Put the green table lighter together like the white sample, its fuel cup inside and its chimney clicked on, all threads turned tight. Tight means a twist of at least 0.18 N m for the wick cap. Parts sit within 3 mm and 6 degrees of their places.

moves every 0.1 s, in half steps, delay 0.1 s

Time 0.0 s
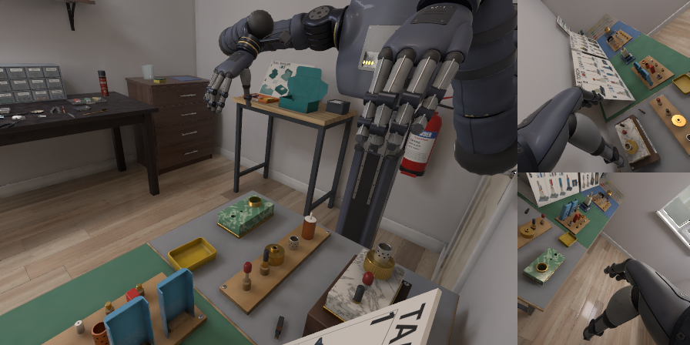C526 R483540425500600500437500422096t515488623i521606624m504606625r487607622l472604602e470503520 L540521328500600500563500578096t515512623i521394624m504394625r487393622l472396602e602536359

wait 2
Ri501500500r500489501l500498501
Ri502500500m501500500r500458494l502476507
Rm502500500r502437467l506446496
Rm502500500r503449447l507439468
Ri501500500r502476456l505461455
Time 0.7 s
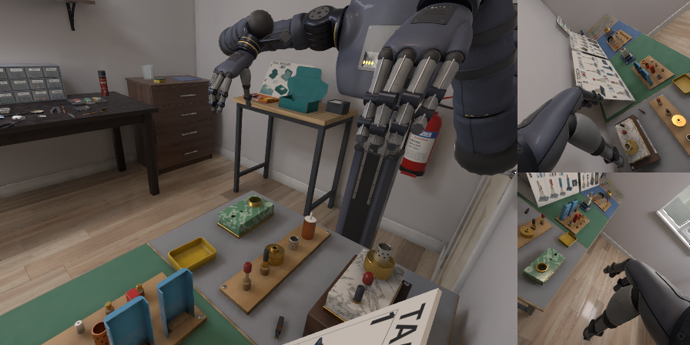C526 R483540425500600500437500422096t515488623i523605624m505606625r488563614l474577609e470503520 L540521328500600500563500578096t515512623i521394624m504394625r487393622l472396602e602536359

Rr501496479l501489465
Rl500501483
Rt500501500i500499500m500499500r500501495
R506500494500502500500t500509501i500488501m500491500r500501496l501500497 L500498500
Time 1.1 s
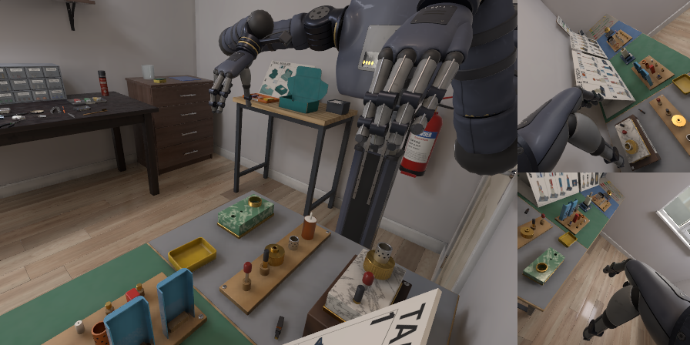C526 R483540425500600500437500422096t515488623i524605624m506606625r490539570l478539562e470503520 L540521328500600500563500578096t515512623i521394624m504394625r487393622l472396602e602536359

R514500483500504500500t500511501i500485501m500488500 L500496500e507494492
R530506463500508500500t500515501i500487500m500488500 L499490497497500501500e511490487
R549514444500514500500t500512500i500489500m500488500 L497486495497500503500e511488487
R566526424500520500500t500513500i500488500m500488500 L498482493496500505500e506488487
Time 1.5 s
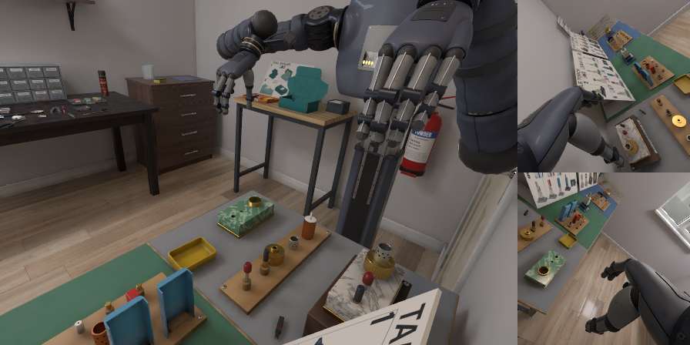C526 R487541422500600500435500424078t515499624i524591625m506595625r490540567l479539560e468508512 L540519328500600499563501578096t515512623i521394624m504394625r487393622l472396602e603534357

R576540411500524500500t500514500i500487500m500488500 L498478493494500505500
R580554406502524501500t500513500i500489500m500488500 L495476494494500505500
R582566406501524503500t500509500i500495500m500489500 L495474494494500505500
R584572407499524502500t500502500i500497500m500495500e569554369 L495476496494500505500
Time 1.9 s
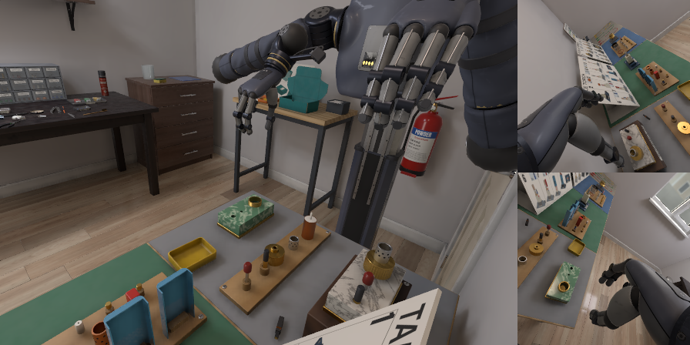C526 R502549403501600500423501437047t515516624i524576625m506580625r490540566l479539560e472525479 L539515326496600495563506578096t515512623i521394624m504394625r487393622l472396602e603532355

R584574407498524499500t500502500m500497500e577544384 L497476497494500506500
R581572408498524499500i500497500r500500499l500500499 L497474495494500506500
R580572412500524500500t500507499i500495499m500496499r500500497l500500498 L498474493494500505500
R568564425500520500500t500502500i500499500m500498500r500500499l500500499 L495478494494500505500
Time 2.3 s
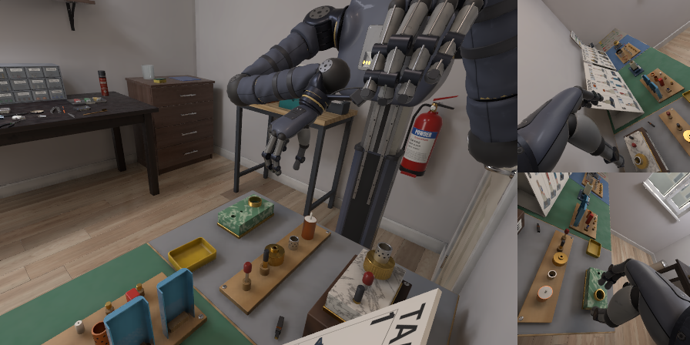C526 R523567380500600500411500454038t515520624i524572625m506574625r490540566l479539559e495538447 L537509325492599490562513577096t515512623i521394624m504394625r487393622l472396602e602529354

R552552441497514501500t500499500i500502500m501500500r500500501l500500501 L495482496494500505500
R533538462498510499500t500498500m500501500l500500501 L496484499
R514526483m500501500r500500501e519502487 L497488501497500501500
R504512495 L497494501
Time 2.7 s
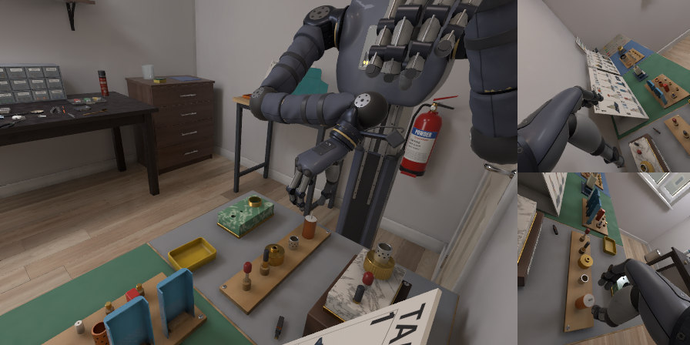C526 R533577369500600501407500464036t515521624i524573625m506572625r490540566l479539559e505541440 L537505323490599487562517577096t515512623i521394624m504394625r487393622l472396602e602527353

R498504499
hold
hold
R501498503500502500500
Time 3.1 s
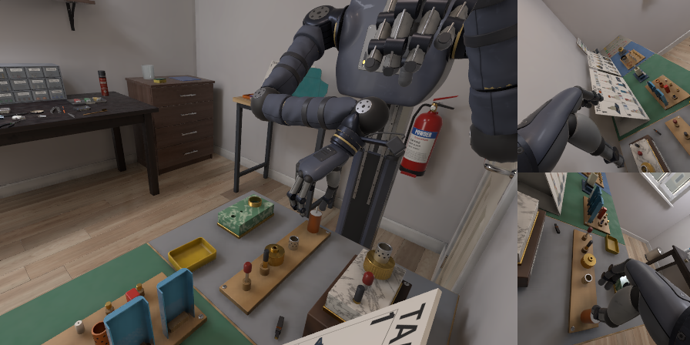C526 R533579369500600500407500464037t515521624i524573625m506573625r490540566l479539560e506541440 L536504323489598486562517577096t515512623i521394624m504394625r487393622l472396602e601527353

R508492513500506500500e501498498
R518486522500508500500e484472484
R521492527500510500500e471446472
R516500528500510500500e473444473
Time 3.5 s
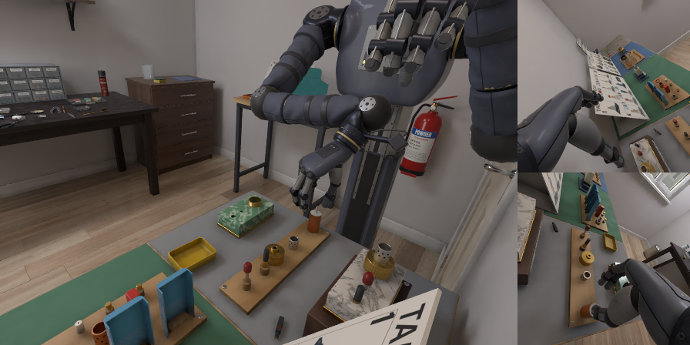C526 R536577372500600500405500468037t515521624i524573625m506573625r490540566l479539560e503535437 L536504324489598486562517577096t515512623i521394624m504394625r487393622l472396602e601527353

R509506519500508500500e486468485
R504510508
hold
R500502500
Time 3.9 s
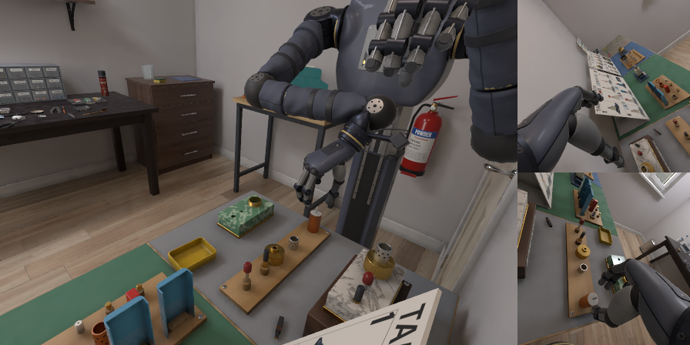C526 R538578375500600499404500473037t515521624i524573625m506573625r490540566l479539560e501531435 L536504324489598487562517577096t515512623i521394624m504394625r487393622l472396602e601527353

hold
hold
R500516500
R499532502
R499534502
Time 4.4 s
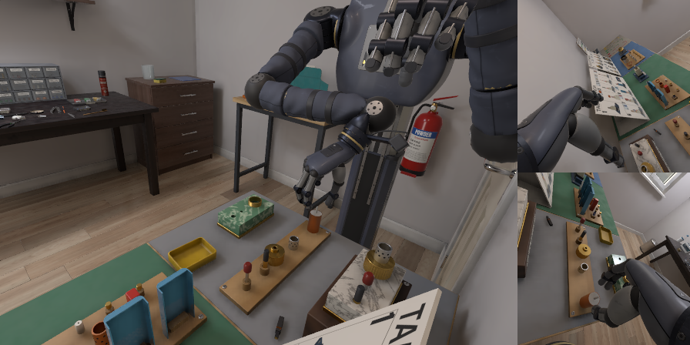C526 R538580375500600500404500473037t515521624i524573625m506573625r490540566l479539560e501532435 L537504324489598487562517577096t515512623i521394624m504394625r487393622l472396602e601527353

R498526499
R500514500
hold
hold
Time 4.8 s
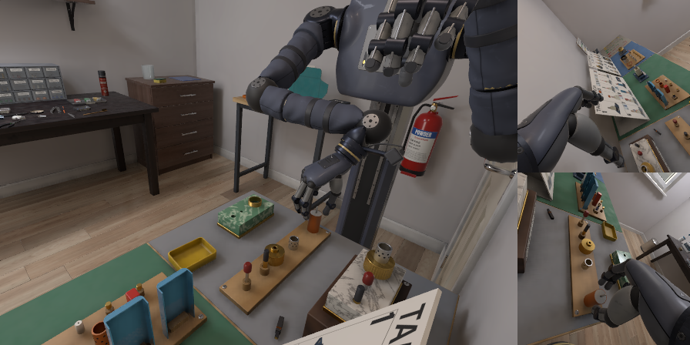C526 R537586375500600500404500472037t515521624i524573625m506573625r490540566l479539560e502534436 L536504324489599487562517577096t515512623i521394624m504394625r487393622l472396602e601527353

R500500500
Rt500503500i500496500m500496500
Rt500511500i500489500m500489500
R500500500500502500500t500508500i500491500m500492500
Rt500504499i500499499m500499499r500500499
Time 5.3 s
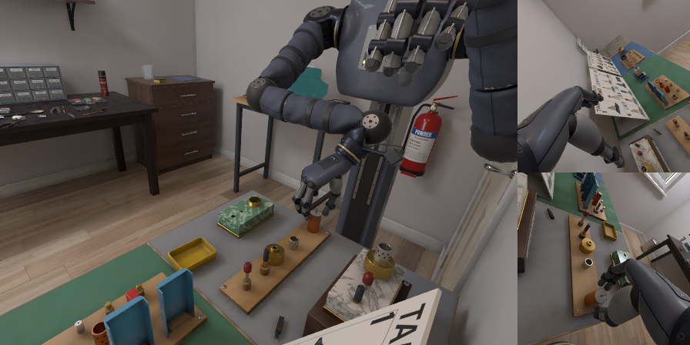C526 R537586375500600500404500472029t515525624i524569625m506569625r490540566l479539560e502534436 L536504324489598487562517577096t515512623i521394624m504394625r487393622l472396602e601527353

Rt501508498i499499499m500498498r500500497l500500498
Rt501514496i499496498m500495497l501500497
R497496501t501512497i499494499m500494498r500500497
R490486505500502500500i499493498m500494498r500500497l501501497
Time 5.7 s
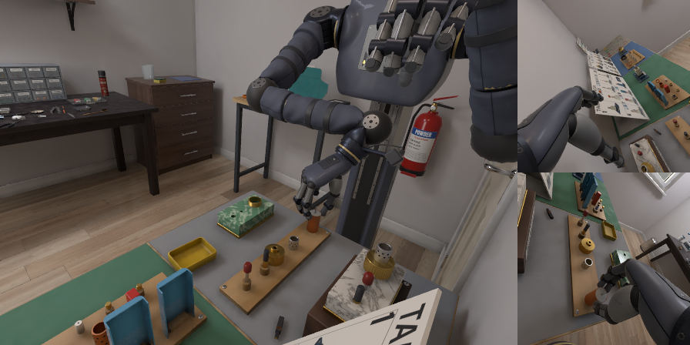C526 R537586375500600500404500473022t515530624i523567625m506566624r490540564l479539558e502534436 L536504324489599487562517577096t515512623i521394624m504394625r487393622l472396602e601527353

R476474511i499493499r500500497
R450458520500502500500r500500497l500500498e452472518
R426446529500504500500r500500497l500500498e428440521
R409452536500506500500e415414530
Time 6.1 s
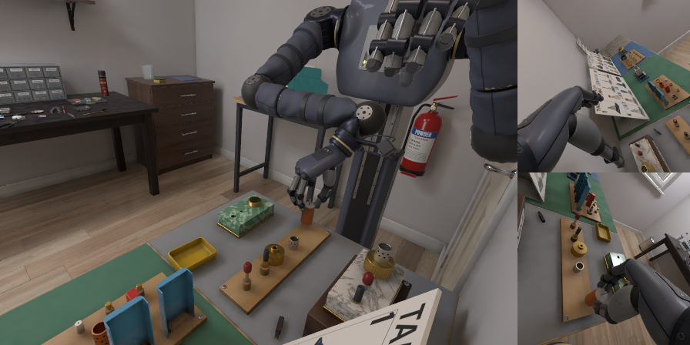C526 R532580378500600500403500475021t515530624i523566625m506566624r490540561l479540555e497531439 L537505323489598487562517577096t515512623i521394624m504394625r487393622l472396602e601527353

R399470540500506500500r500501497l500501498e414402540
R406488538500506500500e431422547
R420500534502506501500e453460550
R444508524t500511497r499501499l500501499e470486541
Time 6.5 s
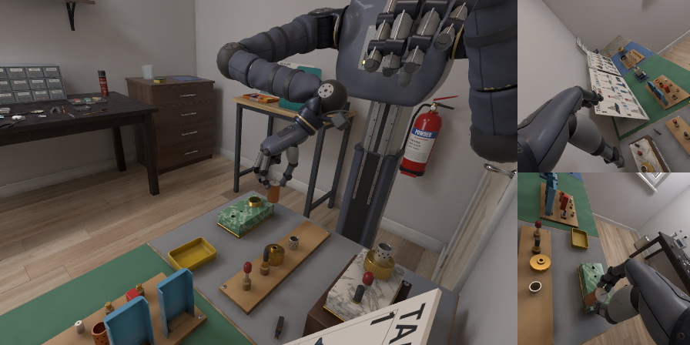C526 R511573386500600499402499479021t515530624i523566625m506566624r490541557l479541552e479513447 L536504324489599487562517577096t515512623i521394624m504394625r487393622l472396602e601527353

R466510514
R484504505500502500500
Rr500502499
hold
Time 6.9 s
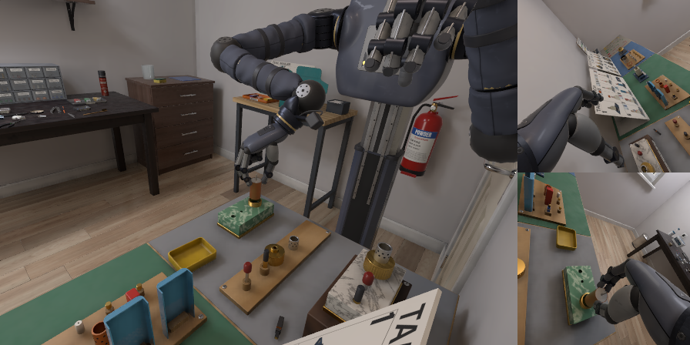C526 R502575389500600500402500481021t515530624i523566625m506566624r490541557l478542552e475511453 L536504324489599487562517577096t515512623i521394624m504394625r487393622l472396602e601527353

hold
R500500500
R502502501495500503500
R503506503490500505500
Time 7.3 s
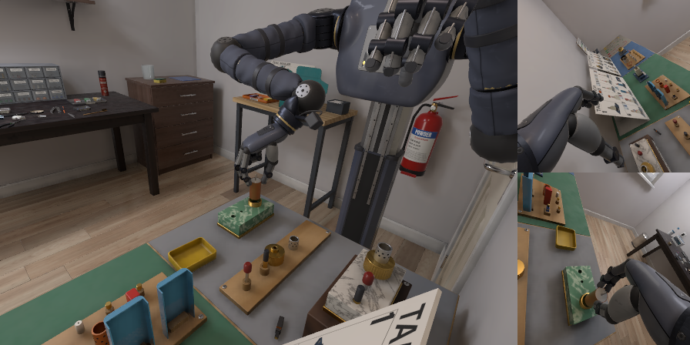C526 R502575389499600499402499481021t515530624i523566625m506566624r490543556l478542551e475511453 L536504324489598487562517577096t515512623i521394624m504394625r487393622l472396602e601527353

R503506503
R504504501497502501500
R502504501498512499500
R500504500498524499500
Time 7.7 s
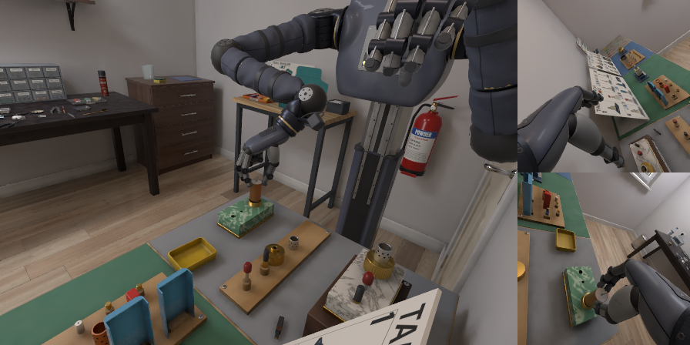C526 R503576389497600495402496483021t515530624i523566625m506566624r490543556l478542551e475513454 L536504324489598486562517577096t515512623i521394624m504394625r487393622l472396602e601527353

R501504498500532500500
R501504498500532500500
R502504501500532500500e517510480
R500504500500530500500e514498477
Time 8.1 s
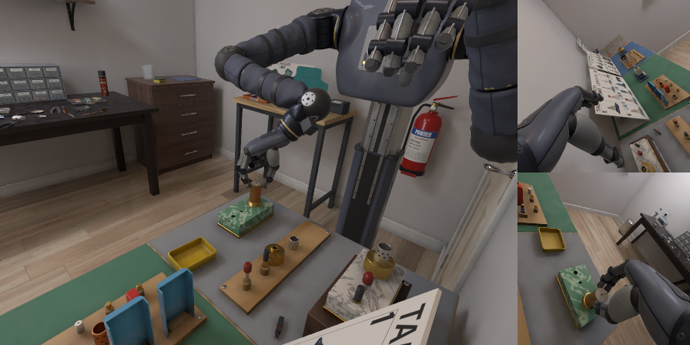C526 R503577389496600495400497506021t515530624i523566625m506566624r490543556l478542551e478517451 L536504323489599487562517577096t515512623i521394624m504394625r487393622l472396602e601527353

R500502500502518501500
hold
hold
R500500500
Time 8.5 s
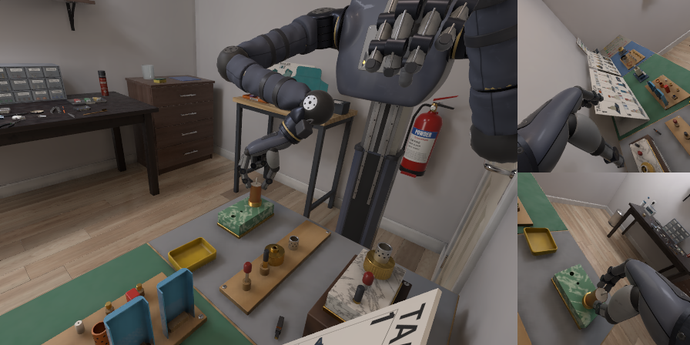C526 R503577389496600496402496517021t515530624i523566625m506566624r490543556l478542551e480517447 L537505323489599487562517577096t515512623i521394624m504394625r487393622l472396602e601527353

hold
R500504500
R500508500498500499500
R500512500
R499516502
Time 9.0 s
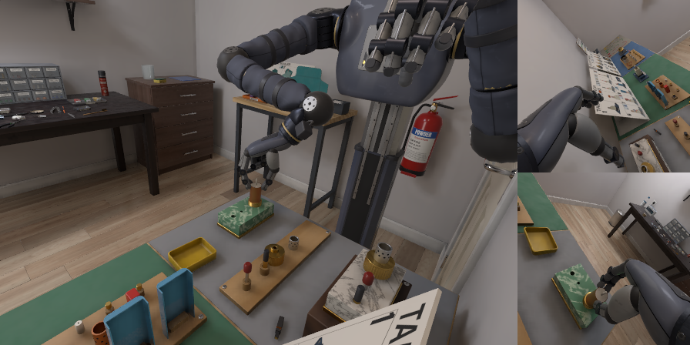C526 R503579389496600495402497517021t515530624i523566625m506566624r490543556l478542551e480517448 L537504323489599487562517577096t515512623i521394624m504394625r487393622l472396602e601527353

R502518501
R502518501i500494498m500495499
R500518500
R500518500
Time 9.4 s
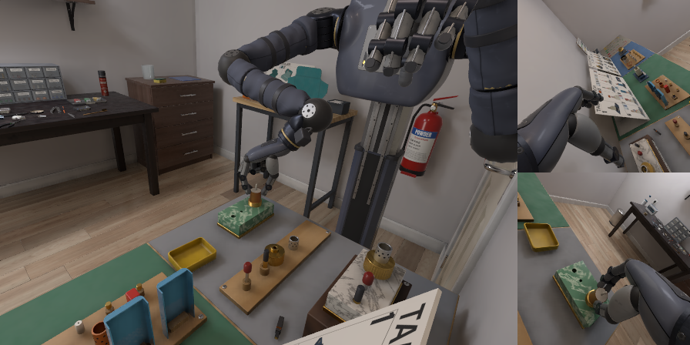C526 R503582389496600495402497517021t515530624i523566625m506566624r490543556l478542551e481519448 L536504324489598487562517577096t515512623i521394624m504394625r487393622l472396602e601527353

R500516500
R500512500
R500508500
hold
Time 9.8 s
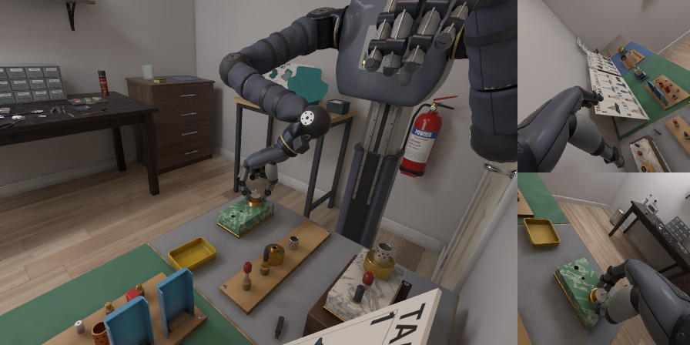C526 R503586389496600495402497517021t515530624i524566625m506566625r490543556l478542551e482521448 L536504324489598487562517577096t515512623i521394624m504394625r487393622l472396602e601527353

hold
R500502500500498500500t501506498i499497499m500497499
Rt499500500i500499500m500499500
R500500500500498500500t500499500i500502500m500502500
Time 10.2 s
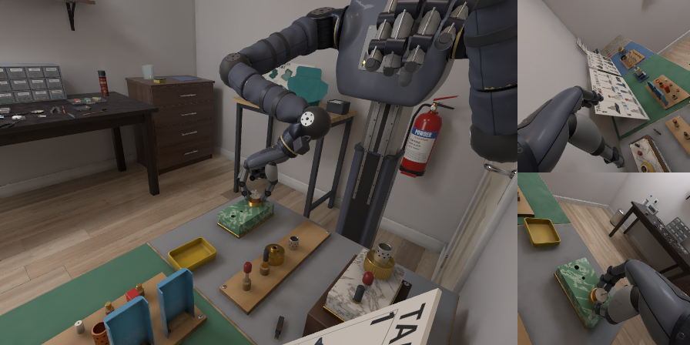C526 R502586389496600495401496517022t515528624i524566625m506566624r490543556l478542551e482521448 L536504324489598486562517577096t515512623i521394624m504394625r487393622l472396602e601527353

R500498500t500498500i500503500m500503500
R500490500t500497500i500504500m500505500
R501480498t500492500i500508500m500508500r500499502l500499501e495486496
R504474489501498498500t500490500i500508500m500509500r500497503l500498504e500482487
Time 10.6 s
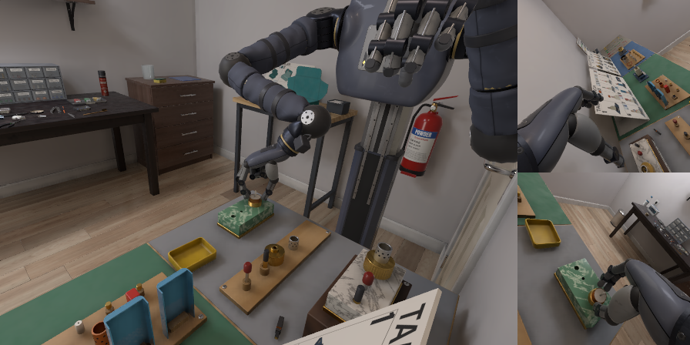C526 R503584389496600495401497516031t514525624i524571625m506571625r490543556l478541552e481519448 L536504324489599487562517577096t515512623i521394624m504394625r487393622l472396602e601527353

R509472471501494498500i500507500r500499505l500499503e507482479
R516482444503490499500r500499503l501498503e521486460
R521498419503484499500t501498501m500501501r500500502l501499504e536490446
R527510395503480497500r500500502l501499504e555496433
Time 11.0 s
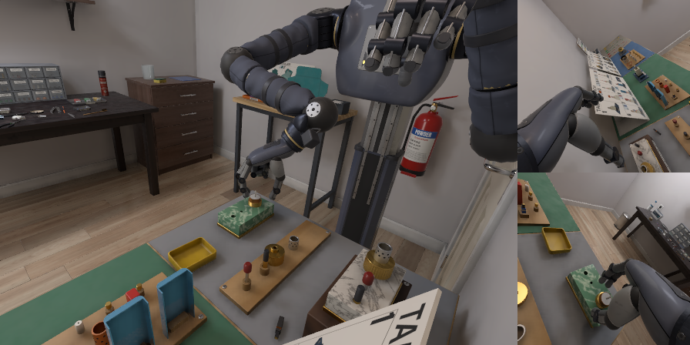C526 R505580380497600496401498510045t514517624i524577625m507577625r490541561l478539555e483517443 L536504324489598486562517577096t515512623i521394624m504394625r487393622l472396602e601527353

R530518386505478497500r500500502l500501503e569498427
R529526394503480499500r500500502l500500502e574502433
R525528407501482498500r500500502e573514448
R516522436501486498500r500500502e555522471
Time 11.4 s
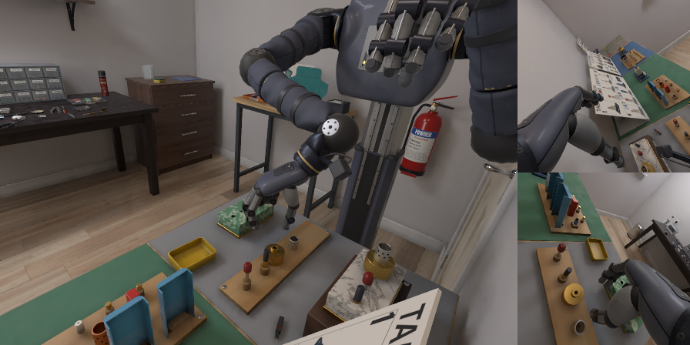C526 R512585357499600500400499495046t515516625i524578625m507578626r490541563l478539559e498516428 L537505323489599486562517577096t515512623i521394624m504394625r487393622l472396602e601527353

R510514463500492500500r500500502e536516484
R503508484
Rr500499501
R498500499
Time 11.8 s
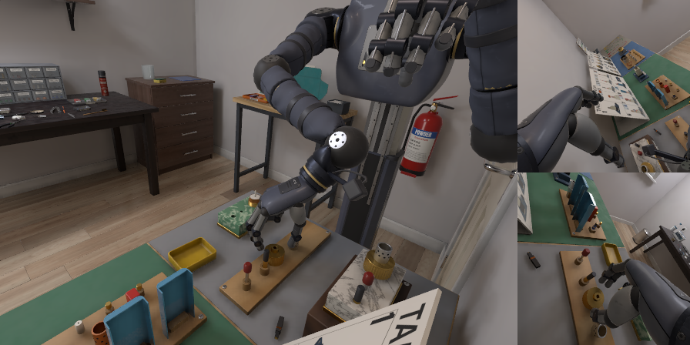C526 R514588349500600500401500490046t515516625i524578625m507578626r490540566l478539559e507519424 L536504324489599486562517577096t515512623i521394624m504394625r487393622l472396602e601527353

hold
R500502500
R500514500
R500526500
R500528500e513524506
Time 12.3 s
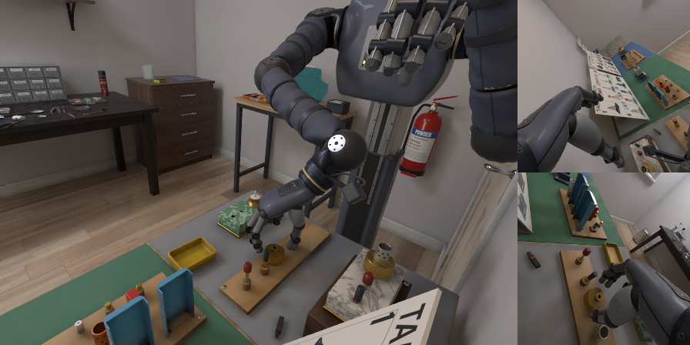C526 R513591349500600500401500490046t515516625i524578625m507578626r490540566l478539559e508521424 L536504324489598487562517577096t515512623i521394624m504394625r487393622l472396602e601527353

R499522502e510526507
R501512503
hold
hold
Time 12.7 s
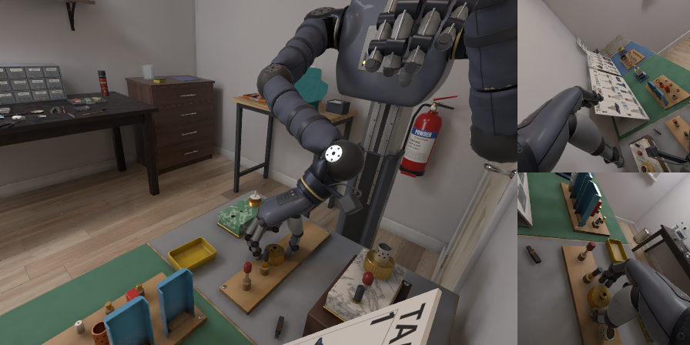C526 R513594349500600500401500490046t515516625i524578625m507578626r490540566l478539559e509524425 L536504324489599487562517577096t515512623i521394624m504394625r487393622l472396602e601527353

R500500500500498500500t500505500i500496501m500495500
R500500500500496500500t500512500i500489501m500488500
Ri500488500
Rt500504499i499499499m500499499
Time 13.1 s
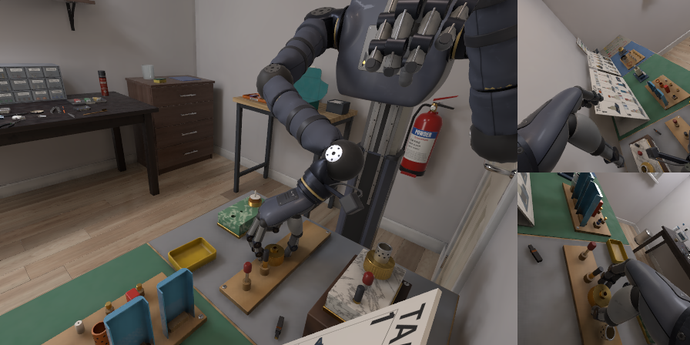C526 R513594349500600500401500488036t515521625i524572626m507572626r490540566l478539559e509524425 L537504323489599487562517577096t515512623i521394624m504394625r487393622l472396602e601527353

Rt501512496i499499498m499497497r500501498l501501498
Rt502520494i498495498m499494496r500500497
R500498500i499492498m500492497r500500497l501501497
R500496500500498500500t501518496i499489498m500489497r500500497
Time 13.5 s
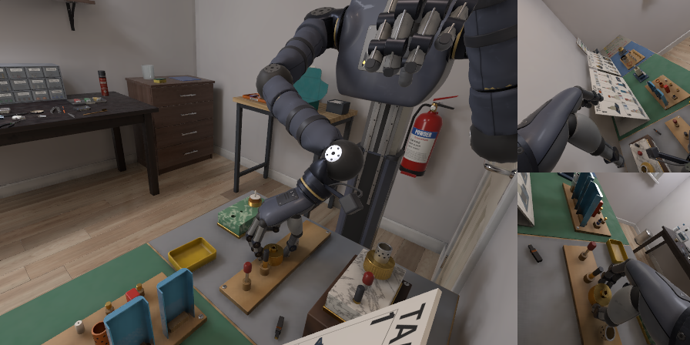C526 R513594349500600500401500488034t516524624i524573625m506573625r490540564l479540558e509524425 L536505323489599487562517577096t515512623i521394624m504394625r487393622l472396602e601527353

R499488504500488500500r500500497l500500498
R497478510500476500500r500500497l500500498
R493464517500452500500i499491498r500500497l500500498
R492450525500428500500
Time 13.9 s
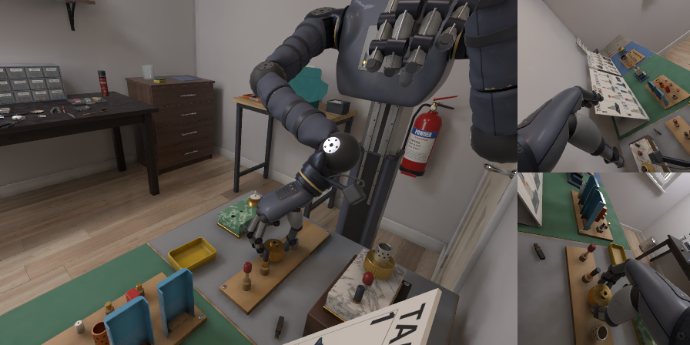C526 R513589351500600500405500468034t516523624i524572625m506571625r490540560l479540555e500522429 L537505323489599487562517577096t515512623i521394624m504394625r487393622l472396602e601527353

R490442532500410500500t500519495m500491497r500501497l500501498e396448570
R490442537501400498500e399440581
R492450539501394498500e412442586
R492464537501394498500r500501499l500501498e427442584
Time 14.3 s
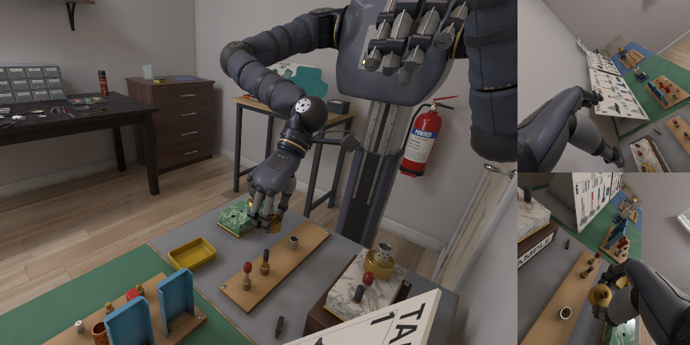C526 R511578358500600500443500418034t515523624i524572625m506572625r490541557l478541553e483513441 L536504324489598487562517577096t515512623i521394624m504394625r487393622l472396602e601527353

R492478531501406498500e452446560
R492492527501418498500e469446538
R492498525501426498500t502519495r499501499e480450523
R491498520499434497500e487458515
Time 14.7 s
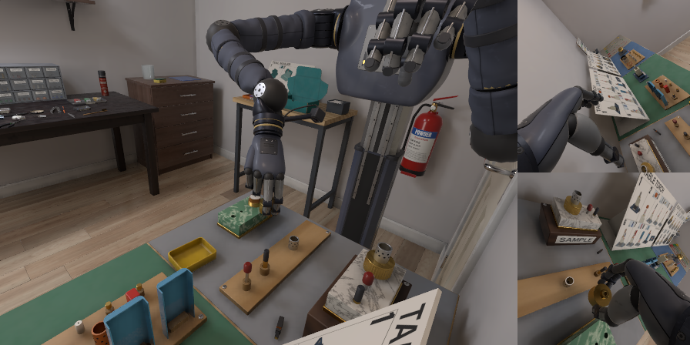C526 R509575365499600501515501401034t515523624i524572625m506572625r490542556l478542551e471499456 L536504324489598487562517577096t515512623i521394624m504394625r487393622l472396602e601527353

R492498518498442499500e493476510
R493498517500446500500
R493498517501444498500
R494498519501440498500e501532511
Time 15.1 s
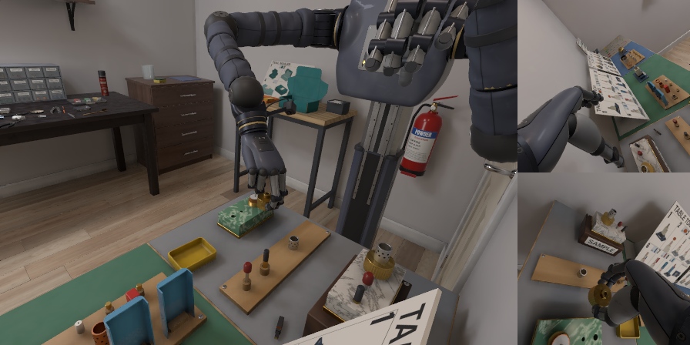C526 R508575369499600500550501414034t515523624i524572625m506572625r490542556l478542551e470496458 L536504324489599487562517577096t515512623i521394624m504394625r487393622l472396602e601527353

R493500521500434500500e506534502
R495500523500428500500e509530490
R493500529500414500500e516528476
R492498533500400500500e523520459
